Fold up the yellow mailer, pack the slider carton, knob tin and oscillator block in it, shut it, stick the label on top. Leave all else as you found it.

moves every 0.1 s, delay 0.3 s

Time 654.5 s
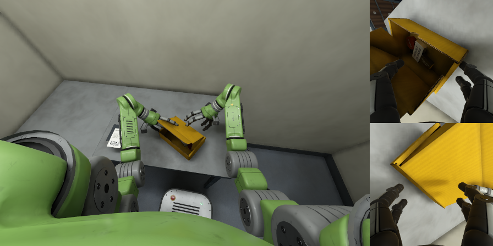C558 R513661346440578483423438489111t519436646i518563647m482564647r482437647e550626281 L473666344563578494428561534110t518563646i518437647m482428645r482563647e447631273 E510558

R498501498501500499500
hold
Lt500481502
Lt500491502i500507500m500525505r500503501
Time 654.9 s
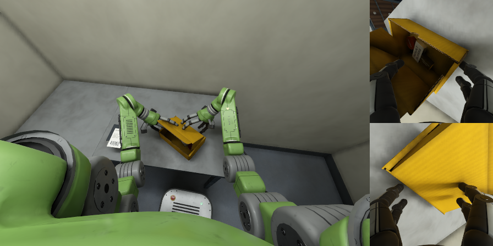C558 R510664343441579484421439488111t519436646i518563647m482564647r482437647e548629278 L473666344563578494428561534110t518563647i518437647m482428645r482563647e448631273 E510558

Lt500503501i500511501m500485494r500504500
Lt500499502m500483492r500505500
Lt500497502i500506501m500483492r500506499
Lt500497502i500504500m500484491
Lt500499501m500491495r500506499
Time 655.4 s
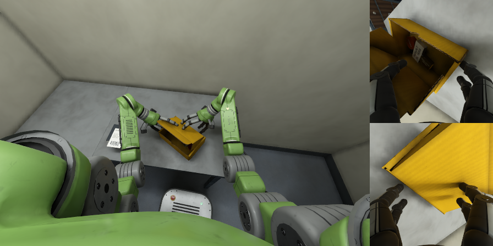C558 R510664344441579484421439488112t519436646i518564646m482564647r482437647e548629278 L473666344563578494428561534105t519565647i518444647m482424643r482566647e448631273 E510558

Lt500501501m500497499r500505499
Lt500505499i500503500m500501501r500505499
Lt501509497i500504500r500504499
R500500498 Lt501514494
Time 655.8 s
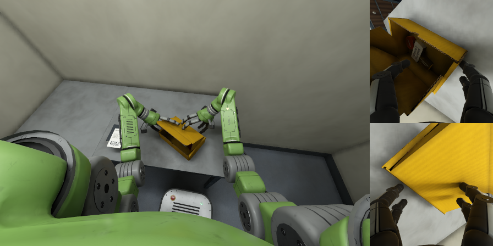C558 R510664343441579484421439488112t519436646i518564646m482564647r482437647e548629277 L473666344562578493428561533100t519565649i518450647m482406634r482574646e448631273 E510558

Ri500498501 Lt500513495m500501501
Lt499508497
Lt499502499m500500501
Lt500499501m500497499
Lm500493495
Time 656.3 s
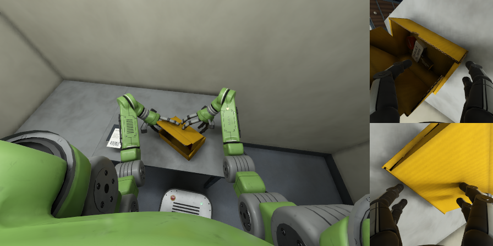C558 R510664343441579484421439488112t519436646i518564646m482564647r482437647e548629277 L473666344562578493428561533108t519577645i518453647m482407635r482578645e448631273 E510558

Lm500491493
Lt500499500m500492493
hold
Ri500498500
hold
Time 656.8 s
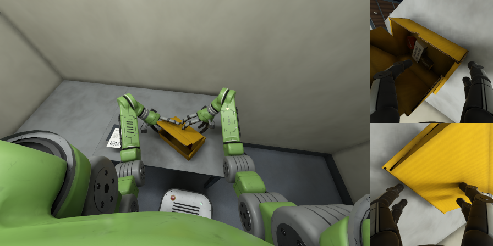C558 R510664343441579484421439488112t519436646i518564647m482564647r482437647e548629277 L473666344563578493428561533112t519581644i518453647m482402632r482578645e448631273 E510558

hold
Ri500497501
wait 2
L496498502503505502500
L491498505506509503500
L488499510505511501500
